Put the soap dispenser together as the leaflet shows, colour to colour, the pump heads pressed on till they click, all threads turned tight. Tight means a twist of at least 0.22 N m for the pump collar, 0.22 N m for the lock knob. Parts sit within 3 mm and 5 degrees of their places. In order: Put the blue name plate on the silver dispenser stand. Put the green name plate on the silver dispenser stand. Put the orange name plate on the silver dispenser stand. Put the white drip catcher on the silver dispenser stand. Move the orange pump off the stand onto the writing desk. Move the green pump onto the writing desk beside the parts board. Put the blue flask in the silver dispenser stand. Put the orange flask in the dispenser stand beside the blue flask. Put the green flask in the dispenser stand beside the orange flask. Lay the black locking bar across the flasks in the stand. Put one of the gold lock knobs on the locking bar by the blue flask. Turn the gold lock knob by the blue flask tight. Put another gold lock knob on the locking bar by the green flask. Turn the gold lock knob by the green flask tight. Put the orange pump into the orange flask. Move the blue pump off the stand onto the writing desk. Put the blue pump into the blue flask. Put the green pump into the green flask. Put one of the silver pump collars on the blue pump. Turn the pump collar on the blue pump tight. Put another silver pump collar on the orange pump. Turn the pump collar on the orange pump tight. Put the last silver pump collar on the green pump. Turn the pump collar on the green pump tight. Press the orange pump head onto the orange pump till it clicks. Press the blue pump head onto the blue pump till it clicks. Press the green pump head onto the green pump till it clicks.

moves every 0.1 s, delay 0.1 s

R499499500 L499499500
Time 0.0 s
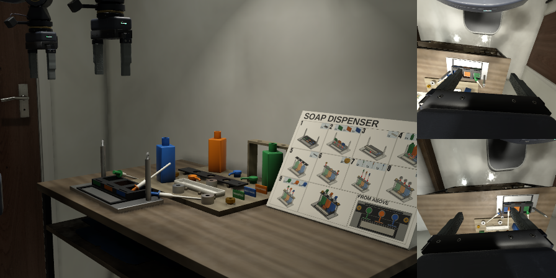C509 R444511544500600500432500574110e393447484 L381516606500600500432500574110e303445601

B501497504
B503490516
L499500499 B507479533
B511470548
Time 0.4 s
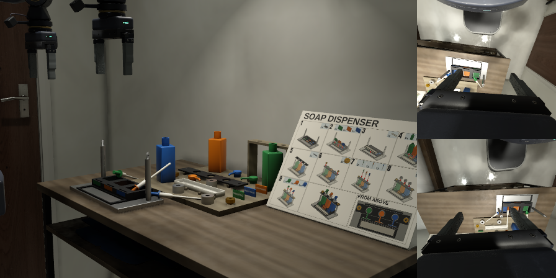C509 R445511546500600500430500572110e395447485 L380516607500600500430500572110e304445600

B514462560
B516457568
R500500499 B517454573
B518453575
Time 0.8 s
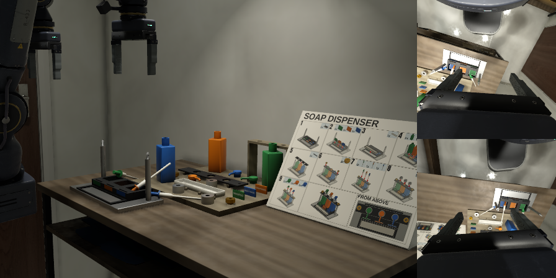C509 R456511559500600500419500559110e416447490 L382516608500600500419500559110e307445589

B517455572
B515460563
B512467552
B508477537
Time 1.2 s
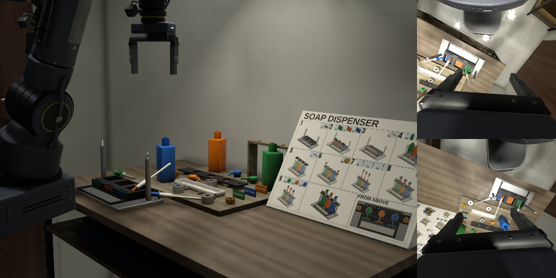C509 R466511576500600500409500542110e440447501 L383516609500600500409500542110e313445576

B504487521
hold
hold
hold
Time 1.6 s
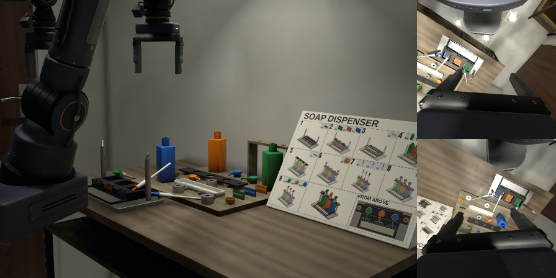C509 R467511581500600500407500537110e447447506 L383516610500600500407500537110e315445572

hold
hold
hold
hold
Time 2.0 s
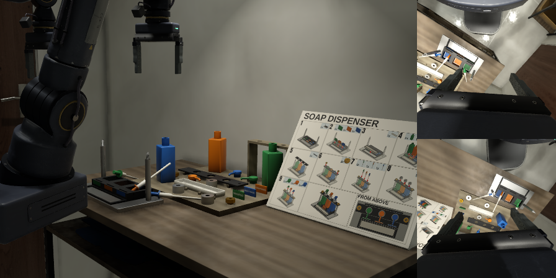C509 R467511581500600500407500537110e447447506 L383516610500600500407500537110e315445572

R499500499 L499500499
R499504499e500505500 L499504499e500505500
R499511499e500512500 L499511499e500512500
R499515499e500517500 L499515499e500517500
R499513499e500515500 L499513499e500515500
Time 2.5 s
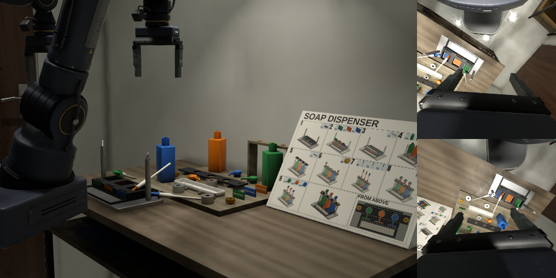C509 R467514581500600500407500537110e447449506 L383519610500600500407500537110e316447572

L499507499
hold
hold
hold
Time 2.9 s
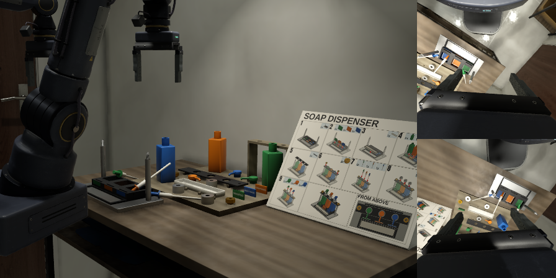C509 R467517581500600500407500537110e447453505 L383522610500600500407500537110e315451572

hold
R504505501500501500500 L492499500
R510511502500502500460 L483499500
R519521504500504500460 L469499500
R527529507500506500460 L458500500
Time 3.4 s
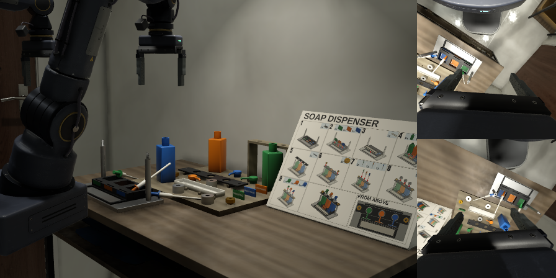C509 R470520582500600500408500539110e448453507 L378522610500600500407500537110e313451571

R535537509500508500500 L447500501
R541542511501509499460 L439500501
R542544511501509499466 L442499500
R543545510500509499500 L448499500
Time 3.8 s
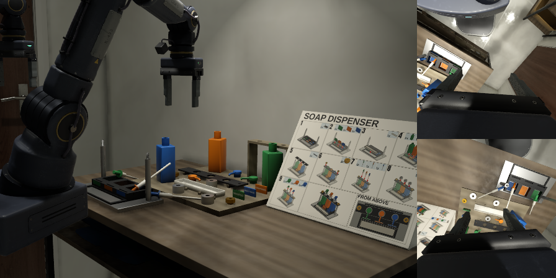C509 R485536586500600500413500549068e454456515 L356522610500600500407500537110e299452562

R544545511500509500500 L460499500
R543545511501509500500 L472500500
R544546511501509499500 L485499500
R544545511500509499500
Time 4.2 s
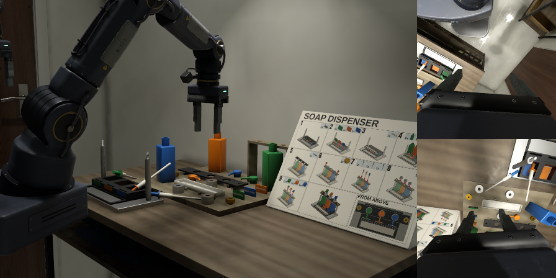C509 R503555591499600500420499560056e465464528 L342522611500600500407500537110e290455553

R544545511500509499500
R542544511501509499500 L500500499
R541544510501509499500
R536542510501508499500
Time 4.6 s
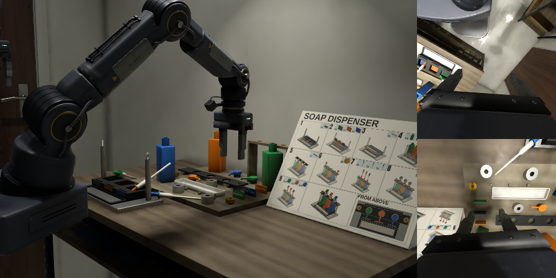C509 R521574596500600499428500570056e477477540 L341522611500600500407500537110e290455552

R528537508501506499500
R521532506500504499500
R511521503500502500500
R504513501
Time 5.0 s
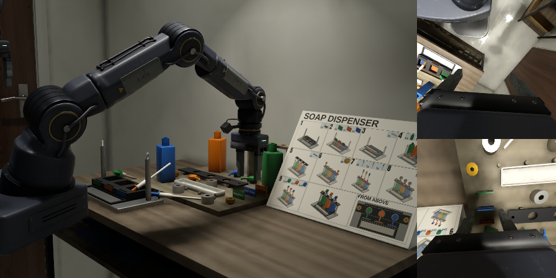C509 R532589599500600499434500575056e484492547 L341522611500600500407500537110e290455552

R500504500
R499501500
hold
hold
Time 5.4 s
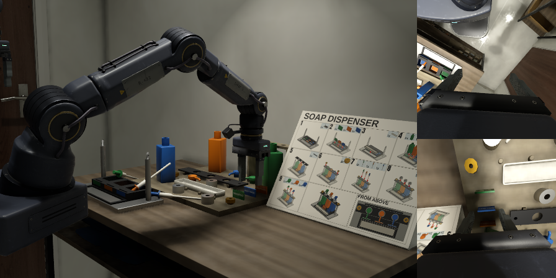C509 R532591599500600500434500575056e485496548 L341522611500600500407500537110e290455552

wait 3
R499498499 L498499499
R499497499
hold
hold
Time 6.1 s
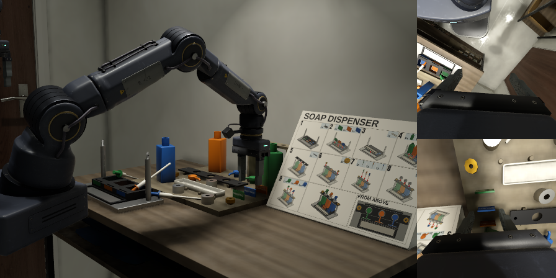C509 R532591599500600500434500575056e485495548 L341522611500600500407500537110e290455552

R499499499
R499500499
R499503499
R499508499
R500514499
R500517499501501499500
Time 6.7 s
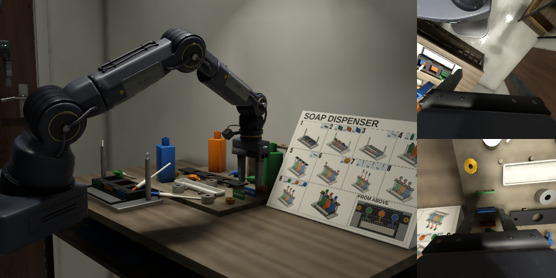C509 R532592599500600500434500575056e485496549 L341522611500600500407500537110e290455552

R499515499
R499510500500500500500
R499505500
Re503504498
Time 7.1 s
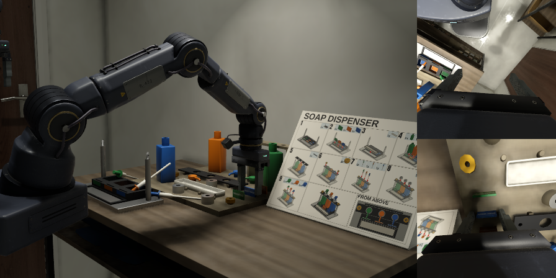C509 R532599599500600500435500576056e487499549 L341522611500600500407500537110e290455552

hold
R499498499500500500485
hold
hold
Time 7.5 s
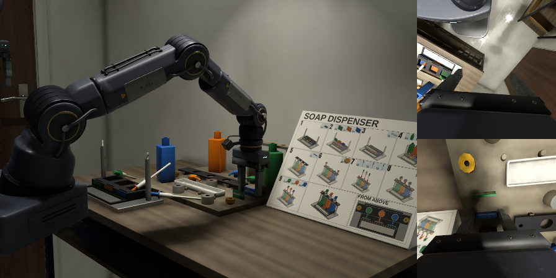C509 R532599599500600500434500575056e487500549 L341522611500600500407500537110e290455552

hold
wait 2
R500499499500500500496
hold
hold
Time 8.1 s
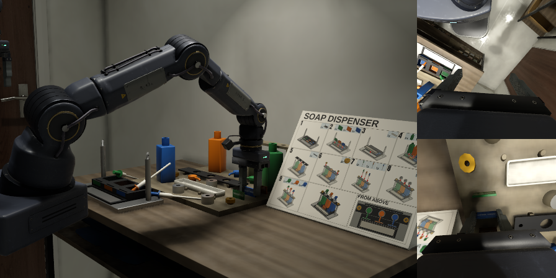C509 R532599599500600500434500575045e487500549 L341522611500600500407500537110e290455552

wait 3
R499496500
R498492500
R495484499
R492477498
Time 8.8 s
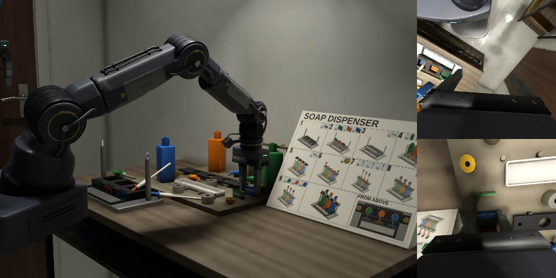C509 R532597599500600500434500575045e487499549 L341522611500600500407500537110e290455552

R485467498
R479458498
R473451498
R469448497500501500500
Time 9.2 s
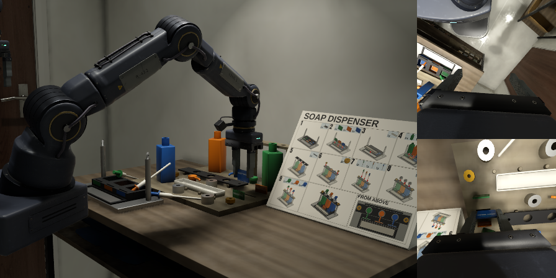C509 R526583598500600500434500575045e483489546 L341522611500600500407500537110e290455552

R467449497
R465451496
R461459496
R455468496
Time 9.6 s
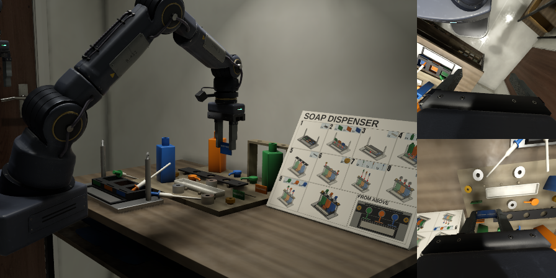C509 R512563597500600500435500576045e473473539 L341522611500600500407500537110e290455552

R448481495
R443489495
R440496494
R438498494500501501500
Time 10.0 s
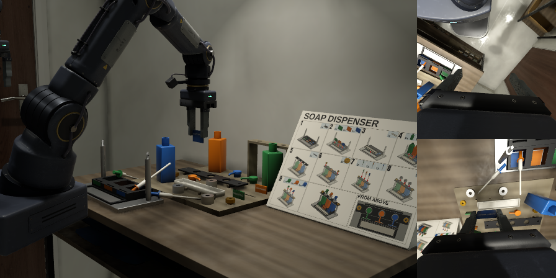C509 R491556595500600500435500576045e463463532 L341522611500600500407500537110e290455552

R437499494
R438499495
R441502495
R443506495
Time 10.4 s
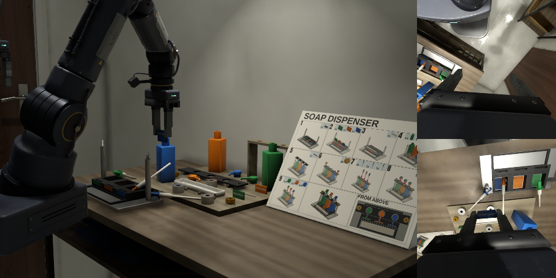C509 R466556593500600500436500577045e456458526 L341522611500600500407500537110e290455552

R451515495
R458526496
R469539497500501500500e504508525
R478547497
